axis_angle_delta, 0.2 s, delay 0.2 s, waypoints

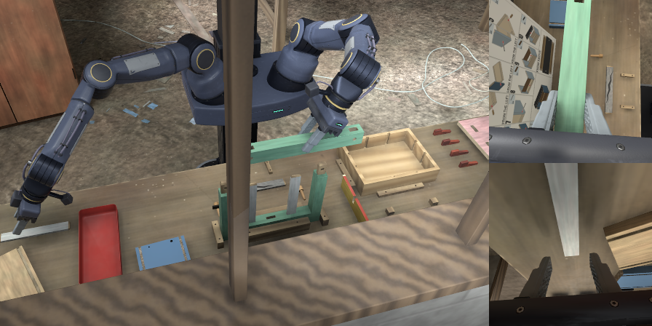R 436 -808 58, -1 -57 -82, 100 -2 0, 49. L 617 -38 347, -1 -50 -87, -100 1 0, 32. Base. Camera 1387 -418 1143, -67 20 -72, 27 96 1

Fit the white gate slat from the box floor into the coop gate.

right position: 0.0 0.0 -3.8; rotation: -0.06 -0.22 -0.97 0.5; gripper: 4.4
left position: 0.0 0.1 0.0; rotation: -0.53 0.77 0.34 0.3; gripper: 0.0
base: 0.0 0.0 0.0
